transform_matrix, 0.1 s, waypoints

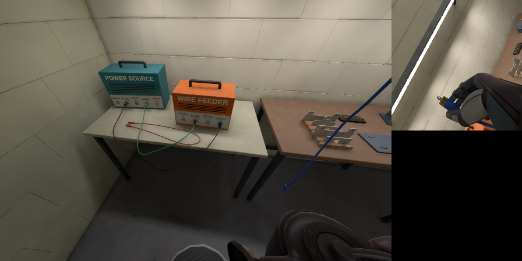R 198 -518 1546, 95 25 17, 29 -93 -24, 10, tips 12 27 105, 20 50 106, 4 50 105, -8 36 47, -18 35 43. Base. Head -24 43. Camera 124 -37 1461, 67 -30 -68, -41 -91 0
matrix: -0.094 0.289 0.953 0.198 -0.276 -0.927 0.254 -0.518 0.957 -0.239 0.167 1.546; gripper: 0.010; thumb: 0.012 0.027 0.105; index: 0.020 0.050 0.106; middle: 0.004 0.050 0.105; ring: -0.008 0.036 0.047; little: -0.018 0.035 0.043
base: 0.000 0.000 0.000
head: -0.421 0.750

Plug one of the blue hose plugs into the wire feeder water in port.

matrix: -0.094 0.293 0.951 0.198 -0.266 -0.928 0.260 -0.519 0.959 -0.229 0.166 1.567; gripper: 0.000; thumb: 0.017 0.050 0.095; index: 0.018 0.037 0.101; middle: 0.004 0.040 0.100; ring: -0.008 0.036 0.046
base: 0.001 0.000 0.000
head: -0.420 0.753
